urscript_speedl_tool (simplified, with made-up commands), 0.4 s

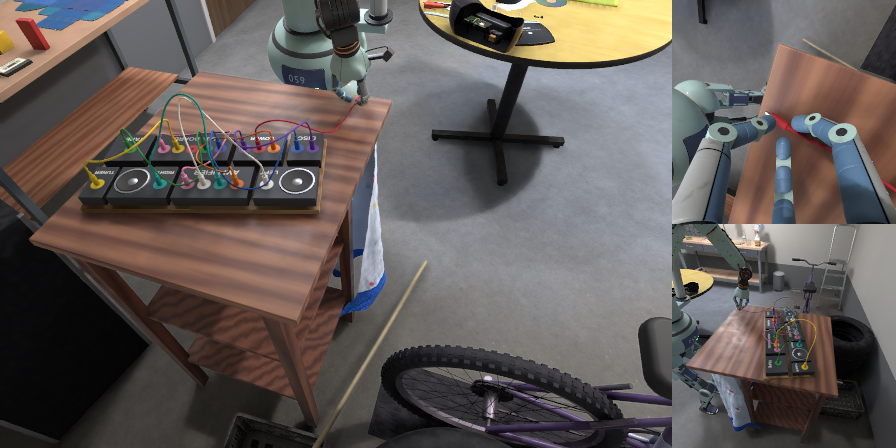R 25 582 897, 14 96 24, -49 28 -83, 21, tips 0 -19 147, 16 9 146, -16 9 146. Base. Camera 1478, -4 77 63, 100 5 0

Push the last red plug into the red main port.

speedl(in_tool([-0.001, -0.006, 0.022, 0.00, 0.00, -0.01]), a=5)
rq_move(218)
set_thumb([0.000, 0.000, 0.000])
set_index([0.000, 0.000, 0.000])
set_middle([0.000, 0.000, 0.000])
set_base([0.000, 0.000, 0.000])
